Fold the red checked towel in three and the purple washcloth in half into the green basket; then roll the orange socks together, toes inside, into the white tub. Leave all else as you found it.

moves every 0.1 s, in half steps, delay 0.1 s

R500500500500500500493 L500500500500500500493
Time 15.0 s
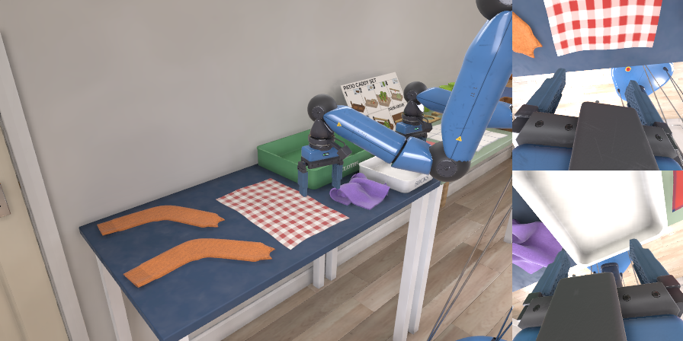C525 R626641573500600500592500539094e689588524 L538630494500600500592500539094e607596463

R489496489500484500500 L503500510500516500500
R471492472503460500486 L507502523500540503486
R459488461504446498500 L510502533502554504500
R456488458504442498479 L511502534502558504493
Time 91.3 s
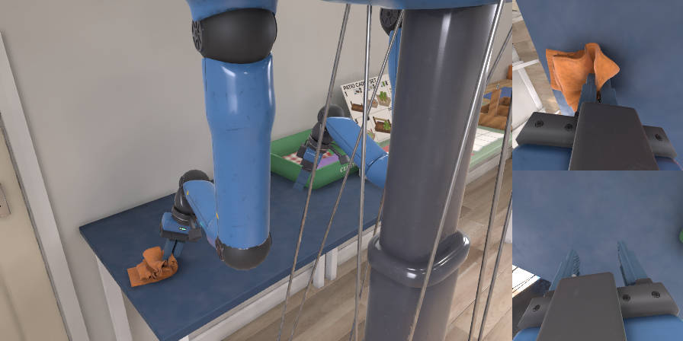C525 R527638522464593510527500596060e583603448 L434664463461591488587541528010e490605398

hold
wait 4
L530498513502500494500
L559494528503500492500
L571492535503500490500
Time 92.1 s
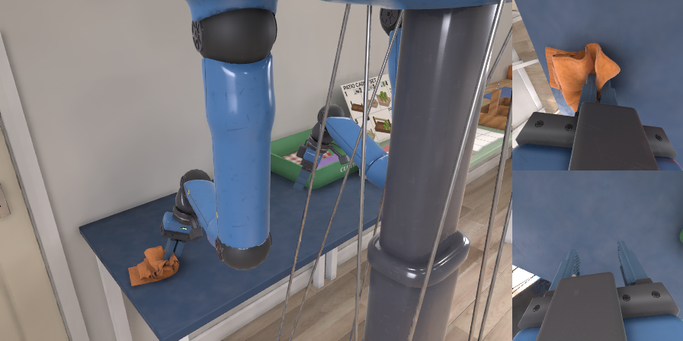C525 R527638522464593510527500596060e583603448 L436663464463592488588539528009e490605398

L573490537503500490500
L572490538503500490500
L564488532505500486500
L532476515510498467500
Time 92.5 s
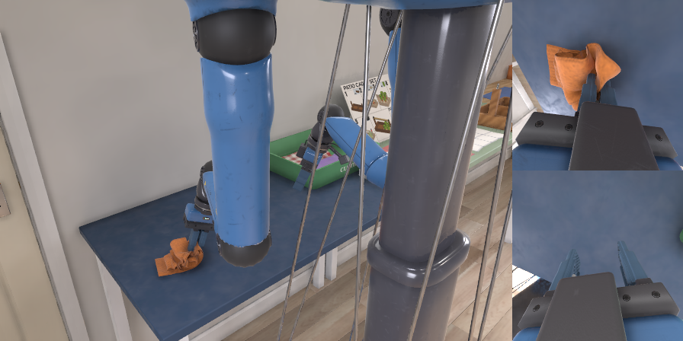C525 R527638522464593510527500596060e583603448 L452662472468594490590533529009e490605401

L497462498518496448500
L475456486524494440500
L469458478525492438500
L461466475524490440500
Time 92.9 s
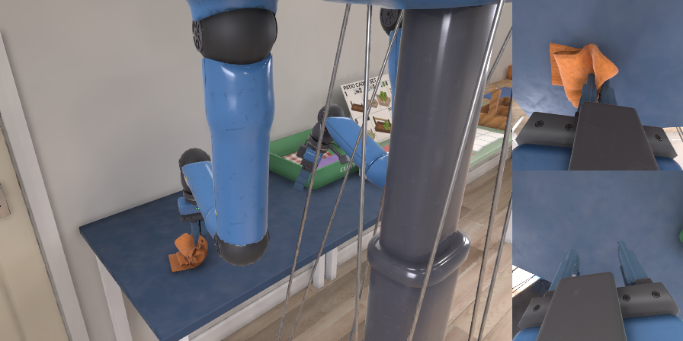C525 R527638522464593510527500596060e583603448 L454654473501600502594498533009e489605401

L458476472525490441500
L458492472525490441500
R495500494500502500510 L458510472524490443500
R465500467496516495500 L462534473521490453500
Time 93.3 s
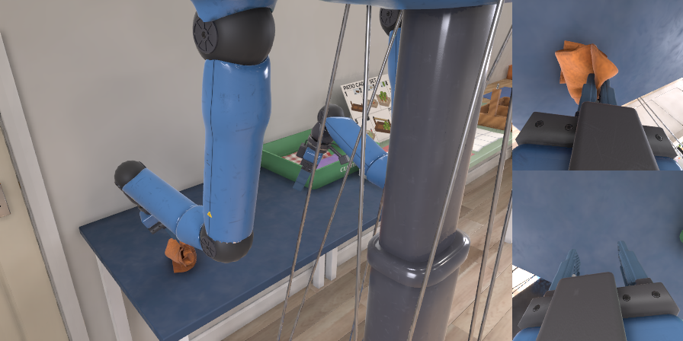C525 R527638522464593510527500596060e583603448 L445649467544587523580451534009e481604403

R432500437493532492519 L467550477517490465523
R418500423492540491500 L481534485510494480500
R416500422492540491523 L494508495
R418500423492540491500 L500498500
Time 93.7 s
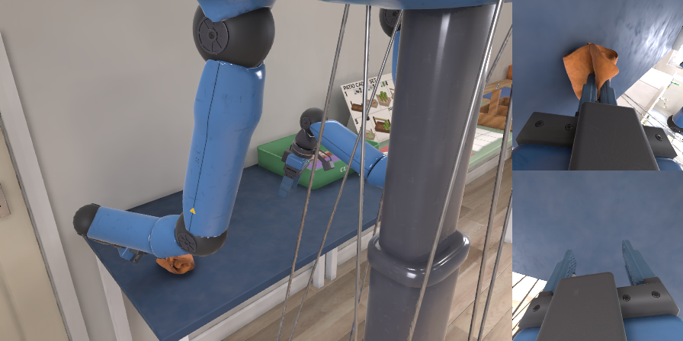C525 R514638510471595513546502589079e588603451 L438657462564567537560426530009e470602405

R418502423492540491506 L500496500
R416502422491540493500 L498496499
R415500421491540493500 L497494498
R415500421490540490500 L489486494496500505500
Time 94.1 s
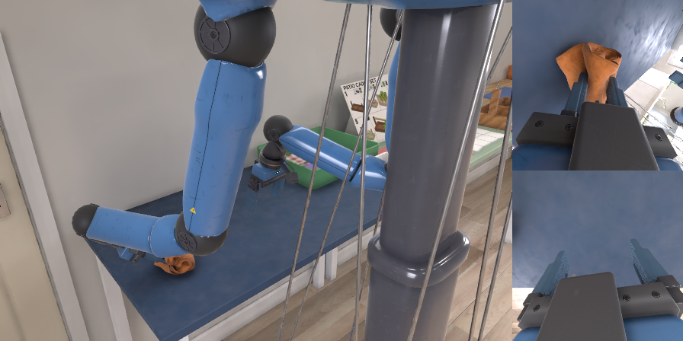C525 R496639494482597515571502571094e579605461 L438656462564568536561426530032e470602405

R413500422490540490500 L479474488493500512500
R408502429492530494500 L462462481491494518500
R405506436495518496500 L442456473490488525500
R400508443497510498500 L422458467494476528500
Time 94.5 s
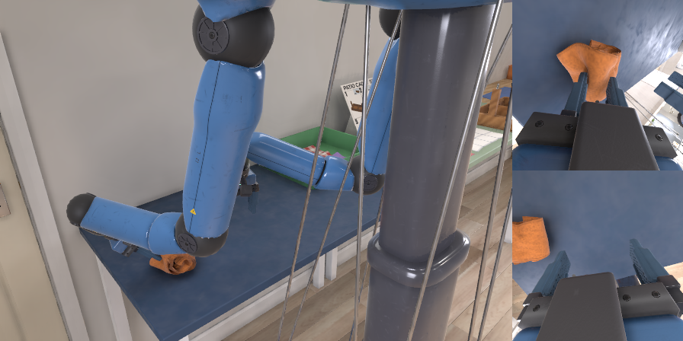C525 R477639477492599513587500549094e558603464 L433651459557574534566433535032e471602405

R397508447 L407462463498466529500
R402508454499500502500 L400466460498466532500
R414508461 L401468458497470536500
R432506473 L401466458493478545500
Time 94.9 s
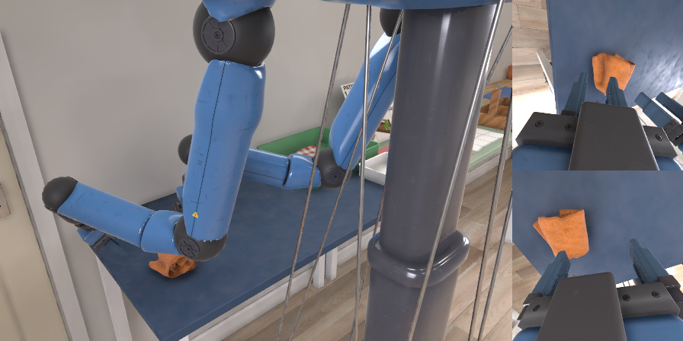C525 R455641465494599513590499545094e537597461 L413642451531586541569450552032e471602402

R452502480 L409466460490488548500
R475500490 L446476475493496532500
L483492492497498513500
L499500502
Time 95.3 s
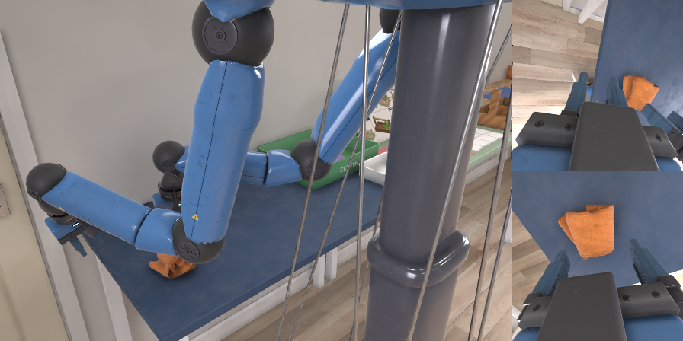C525 R444642460494599513590500545094e527591459 L396636443500592539574474562032e470602400

hold
hold
hold
L500500500
L500502500
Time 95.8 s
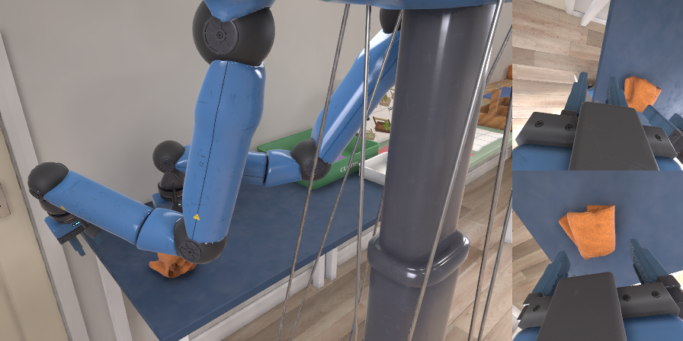C525 R444642460494599512589500545094e527591459 L395636443498592538574476562032e471602400

hold
hold
hold
R480542510500488500500
R462582519500480500500
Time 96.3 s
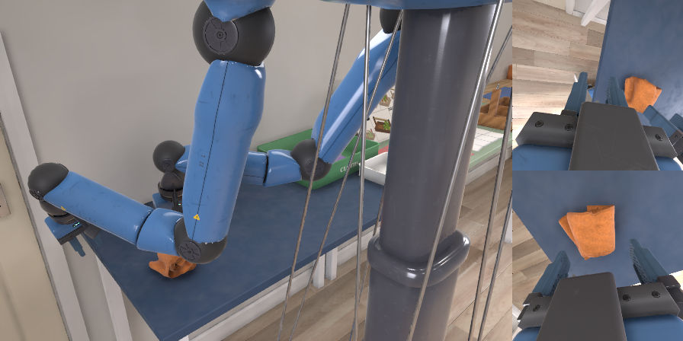C525 R444642460494599512589500545094e527591459 L395636443498592538574475562032e471602400

R471586518500484500500 L499500502
R485572509
R495556504
R500540500499500502473
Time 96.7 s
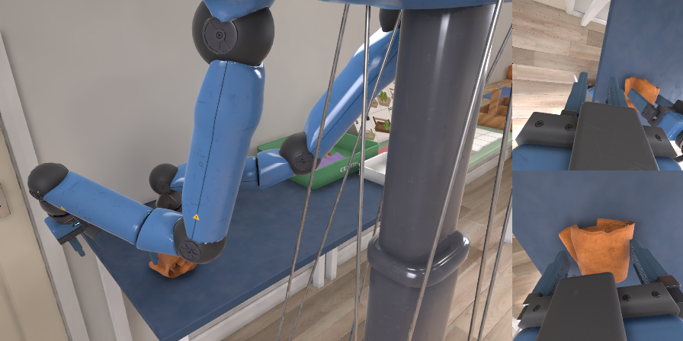C525 R438659463493599512584500554094e521587460 L395636444498592538574476562032e471602400

R501518498
R501504498499500502490
R500500500500500500490
R500500500500500500490
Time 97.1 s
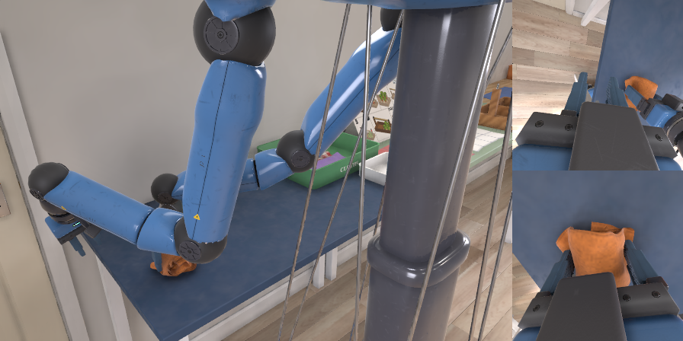C525 R439664463493599511584500554070e520586460 L395636443498592538574476562032e471602400

R498500499499500502490
R500498500499500502490
R500496500500500500490
R500498500500500500490
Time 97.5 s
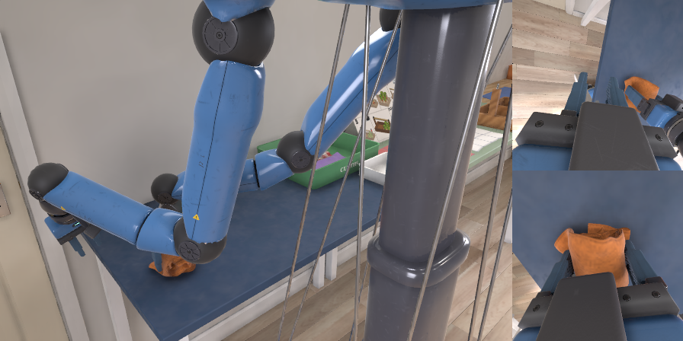C525 R438664463492599511584500554069e520586460 L395636444498592538574475562032e471602400

R500500500500500500490
R500500500500500500490
R500500500500500500490
R500500500500500500490
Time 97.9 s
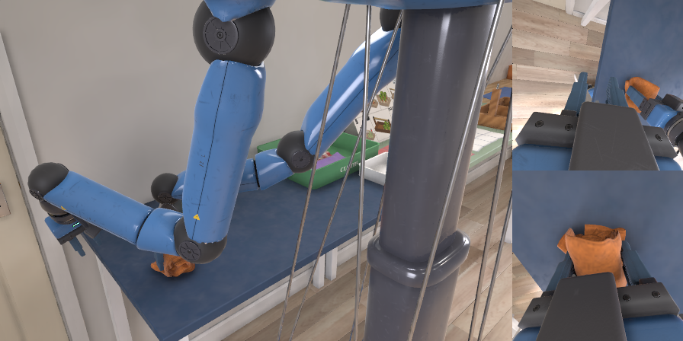C525 R438664463493599511584500554059e520586460 L395636444498592538574476562032e471602400

R500500500500500500490
R500498500500500500490
R500498500500500500490
R500500500500500500490
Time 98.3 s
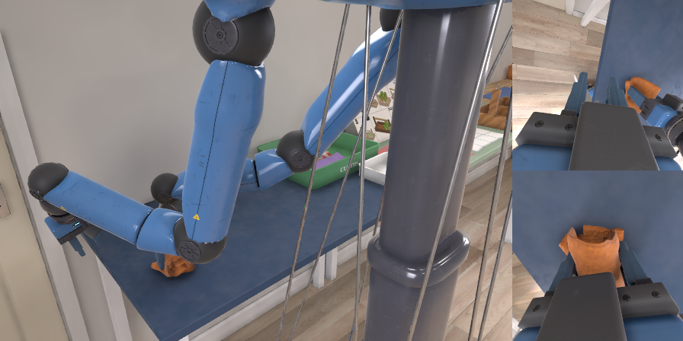C525 R438664463493599511584500554060e520586460 L395636444498592538574476562032e471602400

R500500500500500500490
R500500500500500500490
R503500500500500500490
R503500500500500500490
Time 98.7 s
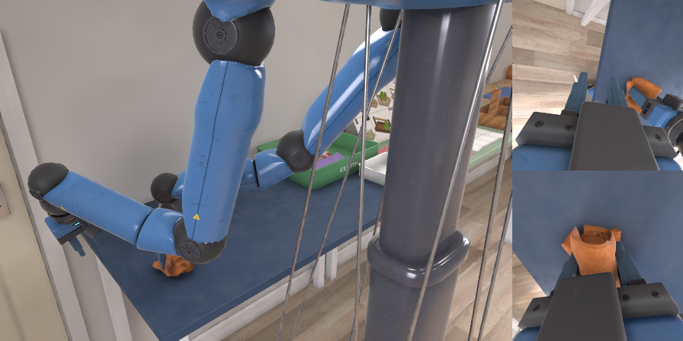C525 R438664463493599511584500554050e520586460 L395636444498592538574476562032e471602400

R500500500500500500490
R500500500500500500490
R500500500500500500490
R503494502500500500490
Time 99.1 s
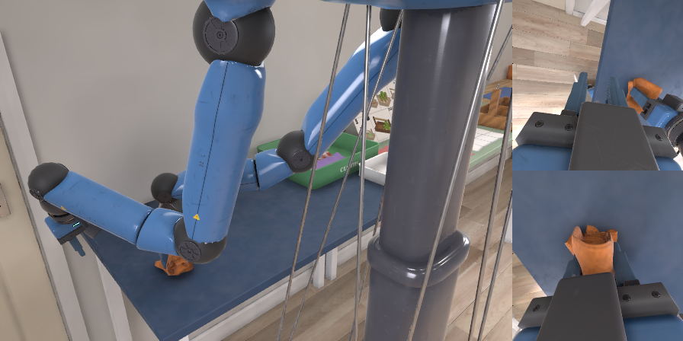C525 R438664463492599511584500554041e520586460 L395636444498592538574476562032e471602400

R515466509500500500490
R530436521500500500490
R549414535500500500490
R566406546500500500490
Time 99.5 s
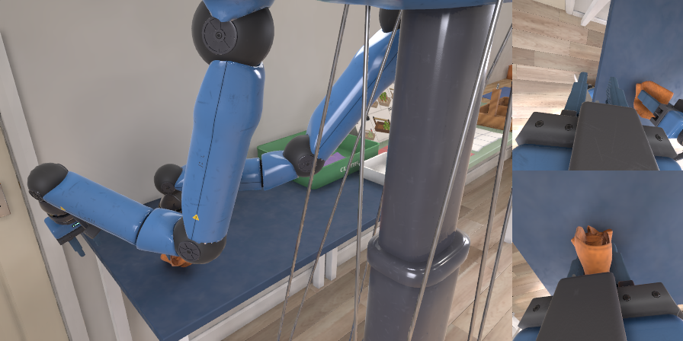C525 R441657466492599511584501554026e526590461 L395636443498592539574475562032e471602400

R581418555503500500490
R591438566503502500490
R600460573503502500490
R605476577503502500500
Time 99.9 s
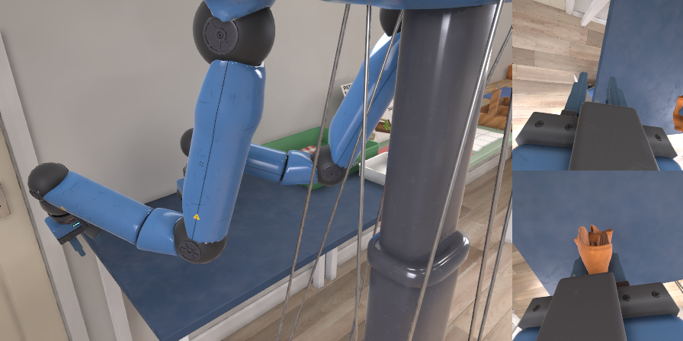C525 R458639477491599512584501554024e541598465 L395636444498592539574475562032e471602400

R607484578503502500500
R608486576503502500490
R609488578503502500500
R607488578504502501500
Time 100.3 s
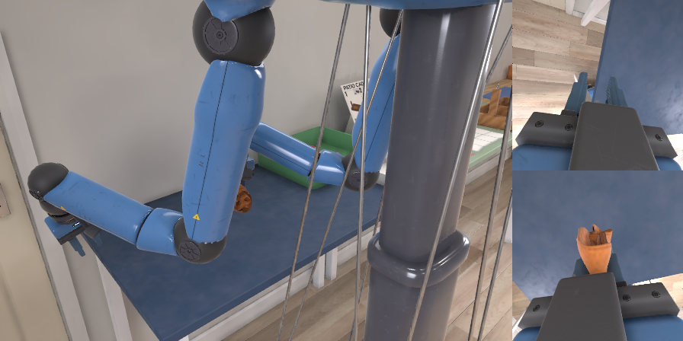C525 R481634494490599513585501553020e559603467 L395636444498592539574475562032e471602400

R607486578506504499500
R607486578
R608488576503502500500
R608488576504502501500
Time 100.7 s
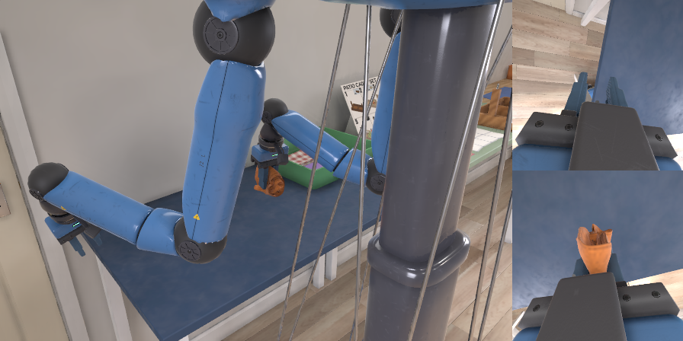C525 R504631511490598515586501551020e573605464 L395636444498592539574475562032e471602400

R608488579504504501500
R608490579503506500500
R608494579502506497500
R608496579502508497500
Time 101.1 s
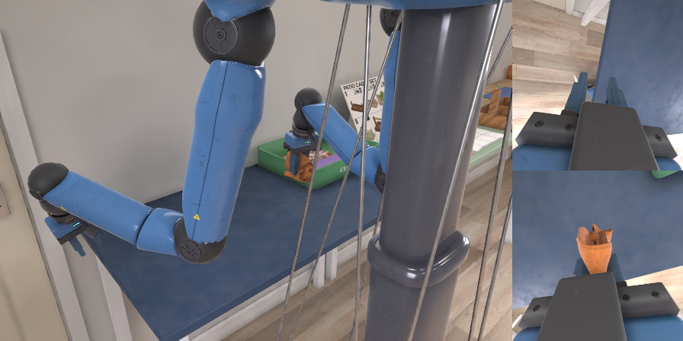C525 R528629528488598517587502549020e578605460 L395636443498592539574475562032e471602400

R608496579501510498500
R608498579501510498500
R610498580501510498500
R611498579501510498500
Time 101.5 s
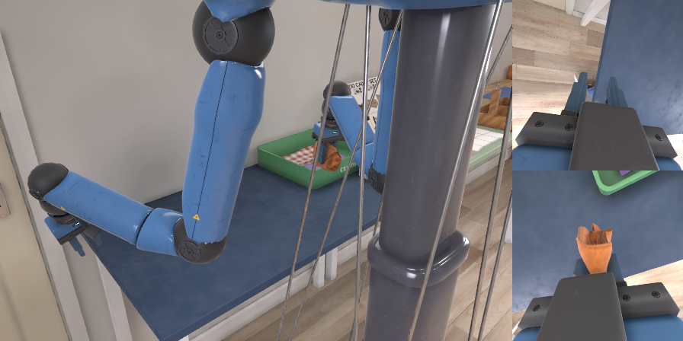C525 R551628545490598518590501544020e575605465 L395636443498592539574475562032e471602400

R611498579501510498500
R608498579501510498500
R608502579501510498500
R610506580500510497500
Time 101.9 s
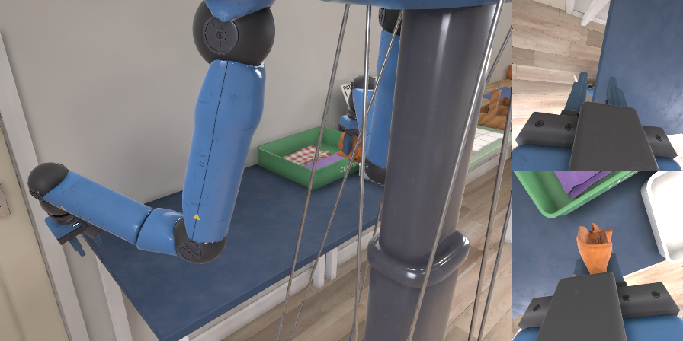C525 R575628562491598519592501538020e576603479 L395636444498592539574475562032e471602400

R610510580
R605514577
R592516567
R573516552
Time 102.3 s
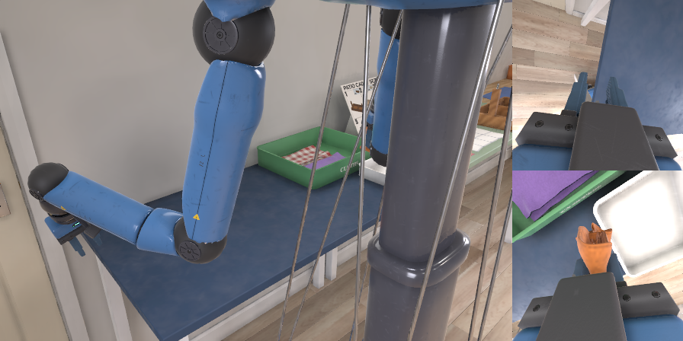C525 R598630579492598518594501535020e584598495 L395636444498592539574475562032e471602400

R542508530
hold
R502498501
hold
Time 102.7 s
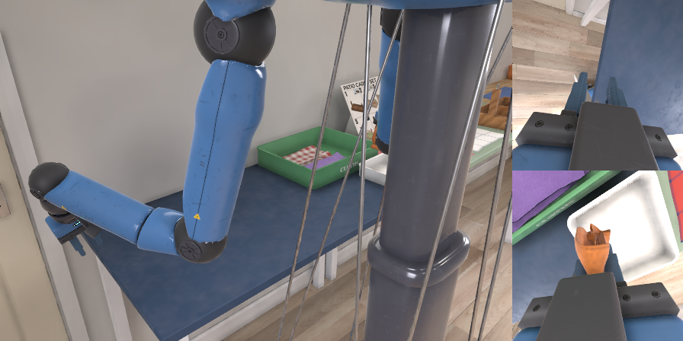C525 R608633586492598519594501535020e588595502 L395636444498592538574476562032e471602400

hold
R503534500498502499500
R506566499496502499500
R518572504496502499500
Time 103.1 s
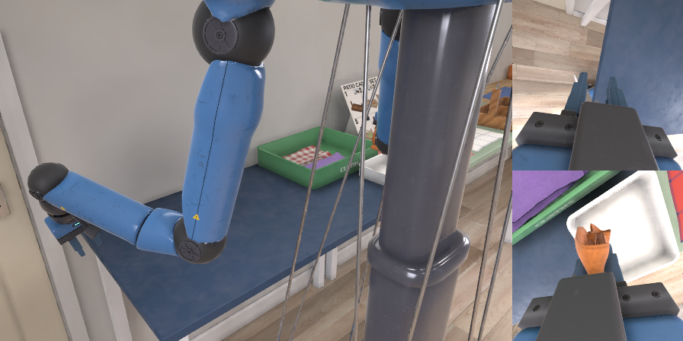C525 R608635586493598518594500534020e588595501 L395636443498592538574475562032e471602400

R533564510
R542560515
R546556516
R543550513
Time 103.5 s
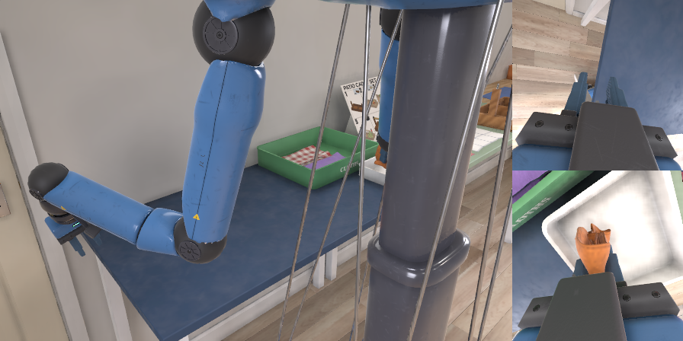C525 R614651588493599516594501534020e590594504 L395636444498592538574475562032e471602400

R534546511
R524536508
R516524505501500498540
R507512501498500499540
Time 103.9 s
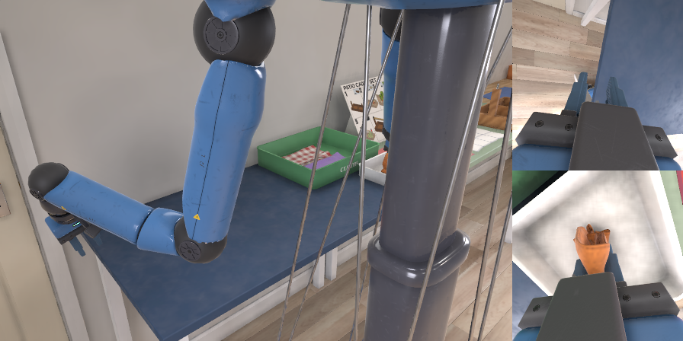C525 R621661591493598516594501534020e595590509 L395636444498592538574476562032e471602400

R503502500498500499540
R498500499500500500540
R497498500500500500528
hold
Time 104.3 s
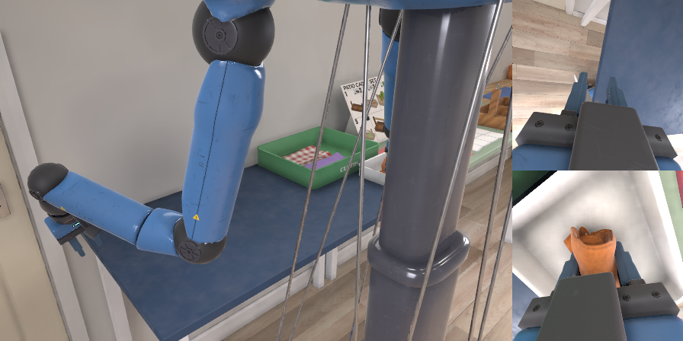C525 R622662591494599516594500534056e595589509 L395636443498592538574475562032e471602400

hold
hold
hold
hold
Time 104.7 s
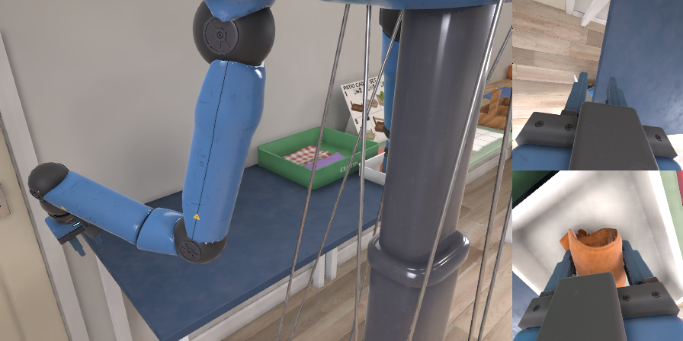C525 R622662591494599516594500534070e595589510 L395636444498592538574476562032e471602400

R500484500
R500464500
R501442498
R498424496
